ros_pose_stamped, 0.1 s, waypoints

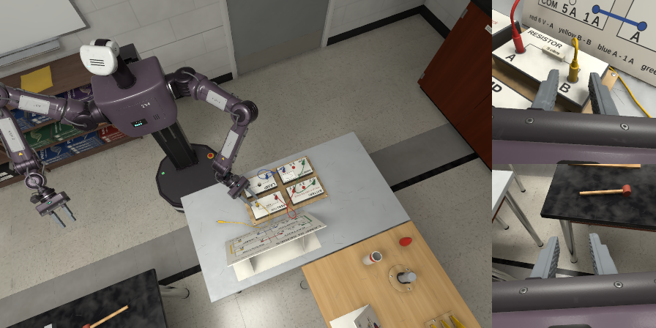R 420 -451 287, 79 19 -58, 24 -97 0, 36. L 555 321 70, 79 45 -41, 50 -87 0, 36. Base. Camera 1001 237 1437, -43 8 -90, 35 93 -8
right_pose: {position: {x: 0.4195, y: -0.4514, z: 0.2865}, orientation: {x: -0.881, y: -0.107, z: -0.458, w: 0.055}}
right_gripper: {position: 0.0360}
left_pose: {position: {x: 0.5546, y: 0.3208, z: 0.0697}, orientation: {x: -0.811, y: -0.217, z: -0.526, w: 0.139}}
left_gripper: {position: 0.0361}
base: {forward: 0.0000, left: 0.0000, turn_left: 0.000}

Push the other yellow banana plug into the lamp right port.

right_pose: {position: {x: 0.4193, y: -0.4516, z: 0.2866}, orientation: {x: -0.881, y: -0.107, z: -0.457, w: 0.053}}
left_pose: {position: {x: 0.5544, y: 0.3110, z: 0.1192}, orientation: {x: -0.819, y: -0.243, z: -0.506, w: 0.116}}
base: {forward: 0.0001, left: 0.0006, turn_left: 0.000}
